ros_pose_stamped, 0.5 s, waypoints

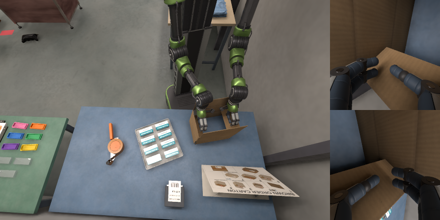R 610 -158 962, 70 -6 -71, 71 -5 71, 21, tips 0 -18 141, 12 20 144, -12 20 144. L 625 44 963, 70 -6 -71, -71 5 -71, 20, tips 0 17 141, 12 -20 144, -12 -19 144. Base. Camera 856 -441 1910, -41 8 -91, 24 97 -3
right_pose: {position: {x: 0.6101, y: -0.1583, z: 0.9618}, orientation: {x: 0.679, y: 0.627, z: 0.257, w: 0.283}}
right_gripper: {position: 0.0214}
right_thumb: {thumb_x: 0.0000, thumb_y: -0.0184, thumb_z: 0.1408}
right_index: {index_x: 0.0115, index_y: 0.0202, index_z: 0.1435}
right_middle: {middle_x: -0.0115, middle_y: 0.0201, middle_z: 0.1437}
left_pose: {position: {x: 0.6247, y: 0.0444, z: 0.9634}, orientation: {x: -0.628, y: 0.677, z: -0.282, w: 0.258}}
left_gripper: {position: 0.0198}
left_thumb: {thumb_x: 0.0000, thumb_y: 0.0173, thumb_z: 0.1407}
left_index: {index_x: 0.0115, index_y: -0.0198, index_z: 0.1437}
left_middle: {middle_x: -0.0115, middle_y: -0.0194, middle_z: 0.1437}
base: {forward: 0.0000, left: 0.0000, turn_left: 0.000}

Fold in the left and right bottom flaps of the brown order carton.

right_pose: {position: {x: 0.6126, y: -0.1298, z: 1.0056}, orientation: {x: 0.653, y: 0.650, z: 0.318, w: 0.224}}
right_gripper: {position: 0.0422}
right_thumb: {thumb_x: 0.0000, thumb_y: -0.0309, thumb_z: 0.1459}
right_index: {index_x: 0.0115, index_y: 0.0282, index_z: 0.1461}
right_middle: {middle_x: -0.0115, middle_y: 0.0280, middle_z: 0.1462}
left_pose: {position: {x: 0.6226, y: 0.0160, z: 1.0069}, orientation: {x: -0.599, y: 0.699, z: -0.336, w: 0.199}}
left_gripper: {position: 0.0404}
left_thumb: {thumb_x: 0.0000, thumb_y: 0.0302, thumb_z: 0.1456}
left_index: {index_x: 0.0115, index_y: -0.0276, index_z: 0.1463}
left_middle: {middle_x: -0.0115, middle_y: -0.0284, middle_z: 0.1463}
base: {forward: 0.0001, left: -0.0001, turn_left: 0.000}
